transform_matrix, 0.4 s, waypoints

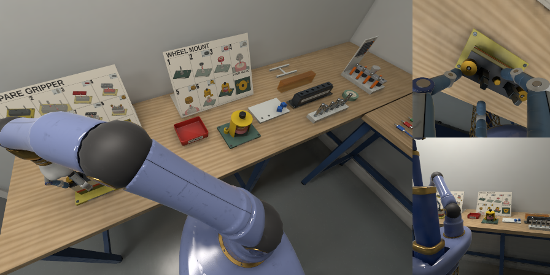R 345 482 100, -1 0 -100, 19 -98 -1, 74, tips 0 -45 147, 39 23 147, -39 22 146. Base. Head -14 54. Camera 11 133 666, 57 -14 -81, -24 -97 0
matrix: 0.982 0.188 -0.007 0.345 0.189 -0.982 0.004 0.482 -0.006 -0.005 -1.000 0.100; gripper: 0.074; thumb: 0.000 -0.045 0.147; index: 0.039 0.023 0.147; middle: -0.039 0.022 0.146
base: 0.000 0.000 0.000
head: -0.246 0.943

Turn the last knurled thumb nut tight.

matrix: 0.982 0.189 -0.009 0.365 0.189 -0.982 0.001 0.472 -0.009 -0.003 -1.000 0.099; gripper: 0.063; thumb: 0.000 -0.044 0.146; index: 0.039 0.022 0.147; middle: -0.038 0.023 0.146
base: 0.000 0.000 0.002
